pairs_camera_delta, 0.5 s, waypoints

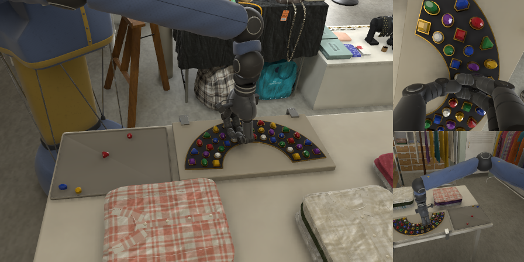R 126 21 1056, -3 75 66, -39 -62 68, 0, tips 0 -6 154, 15 6 155, -15 4 158. Base. Camera 725, 3 -75 -66

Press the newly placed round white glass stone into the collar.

position x=+0 y=-4 z=-4 rotation rx=+0.3 ry=-0.2 rz=+0.0 thumb thumb_x=+0 thumb_y=+5 thumb_z=+0 index index_x=+0 index_y=-5 index_z=+1 middle middle_x=+0 middle_y=-5 middle_z=-2 | base forward=+0 left=+0 turn_left=+0.0
